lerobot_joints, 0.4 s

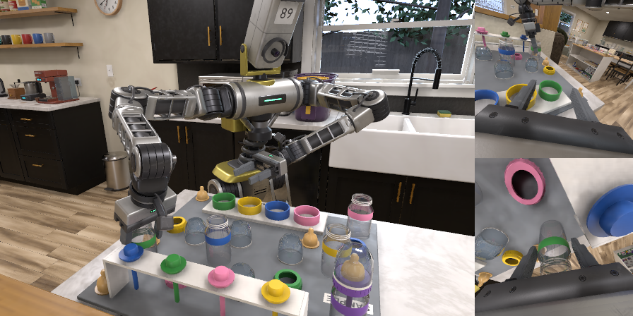R joints 114 70 -128 71 -84 97 -19, 375 -549 71, -33 -10 -94, 29 -96 0, 66. L joints 89 4 -123 119 -42 -36 -55, 247 -205 95, 5 -98 -17, -100 -5 0, 68. Torso joints 453. Base. Camera 969 -669 450, -81 49 -33, 52 85 -2
{"right_j1.pos": 113.9, "right_j2.pos": 69.8, "right_j3.pos": -128.3, "right_j4.pos": 71.3, "right_j5.pos": -83.7, "right_j6.pos": 97.0, "right_j7.pos": -18.9, "right_grip.pos": 60, "left_j1.pos": 89.4, "left_j2.pos": 3.9, "left_j3.pos": -123.0, "left_j4.pos": 119.5, "left_j5.pos": -41.9, "left_j6.pos": -35.8, "left_j7.pos": -55.1, "left_grip.pos": 61, "t1.pos": 452.5, "forward.pos": 0.0, "left.pos": 0.0, "turn_left.pos": 0.0}

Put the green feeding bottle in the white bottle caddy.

{"right_j1.pos": 116.1, "right_j2.pos": 70.3, "right_j3.pos": -127.6, "right_j4.pos": 72.4, "right_j5.pos": -84.2, "right_j6.pos": 99.7, "right_j7.pos": -18.4, "right_grip.pos": 45, "left_j1.pos": 89.4, "left_j2.pos": 3.9, "left_j3.pos": -123.0, "left_j4.pos": 119.6, "left_j5.pos": -41.9, "left_j6.pos": -35.9, "left_j7.pos": -55.2, "left_grip.pos": 61, "t1.pos": 452.6, "forward.pos": 0.0, "left.pos": 0.0, "turn_left.pos": 0.0}
